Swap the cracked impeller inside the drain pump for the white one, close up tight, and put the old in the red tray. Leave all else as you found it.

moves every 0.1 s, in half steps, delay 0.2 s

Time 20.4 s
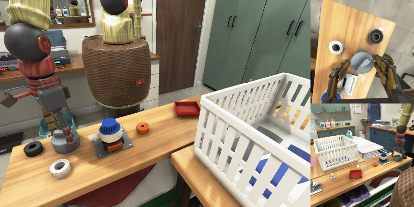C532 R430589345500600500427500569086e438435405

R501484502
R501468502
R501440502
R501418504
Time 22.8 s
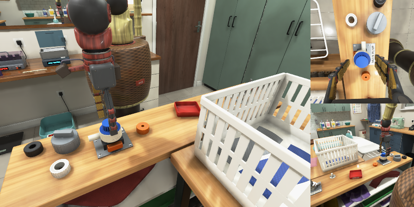C532 R466574347500600500454501589086e458424413

hold
hold
R499496503500500500460
R499496503500500500460
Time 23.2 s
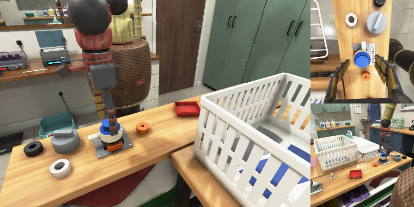C532 R466574347500600500454500589081e458424413

R499496503500500500465
hold
hold
R501498502
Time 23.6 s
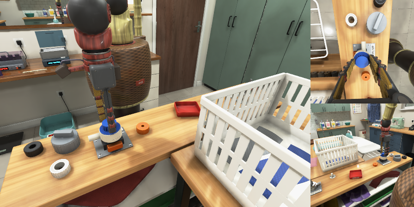C532 R466574347500600500454500589052e458424413

hold
R501494502
R501472502500500500493
R501448504500500500504
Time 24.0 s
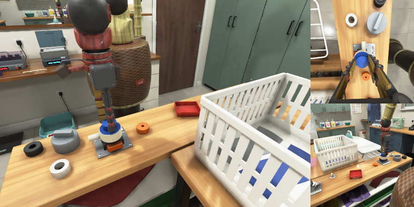C532 R466574346500600500454500589040e458424412

R511434507
R527440510
R553460511500500500500
R576484511
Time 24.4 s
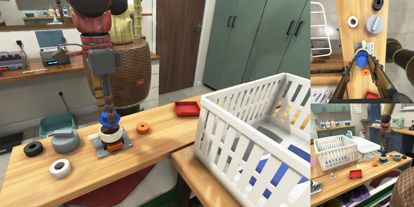C532 R467564347500600500454500589040e458419417

R591498512
R596500514
R598498518
R596498519
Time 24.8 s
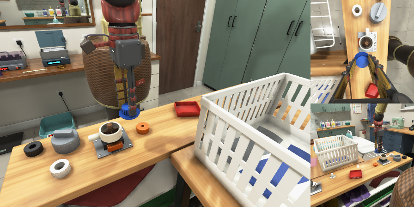C532 R484562349500600500454500589040e465417420

R591508516
R584526515
R562556512
R539582507
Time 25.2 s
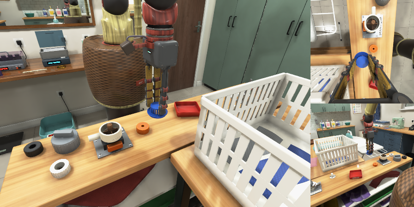C532 R504563352500600500454500589040e475419421

R515596505
R501592502
R495568504
R497540503
